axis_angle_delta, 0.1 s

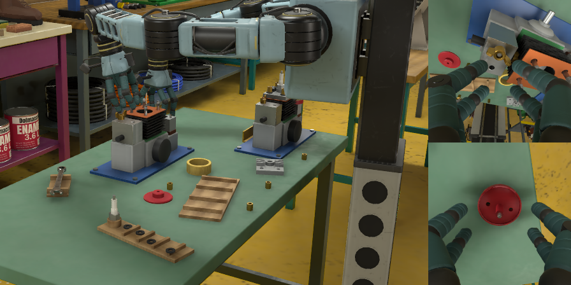R 583 -312 61, 0 0 -100, 89 -46 0, 75, tips 18 -46 131, 19 46 131, -19 46 131, -19 -46 131. L 527 47 182, -28 -5 -96, 18 -98 0, 28, tips 19 22 131, 19 -22 131, -19 -22 131, -19 22 131. Base. Camera -150 1585 648, 26 -91 -32, -96 -29 3

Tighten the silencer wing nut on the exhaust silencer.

right position: 0.0 0.0 0.0; gripper: 7.6; thumb: 0.0 0.0 0.0; index: 0.0 0.0 0.0; middle: 0.0 0.0 0.0; ring: 0.0 0.0 0.0
left position: 0.5 -1.0 0.0; rotation: -0.01 0.00 1.00 37.0; gripper: 2.8; thumb: 0.0 0.0 0.0; index: 0.0 0.0 0.0; middle: 0.0 0.0 0.0; ring: 0.0 0.0 0.0
base: 0.0 0.0 0.0
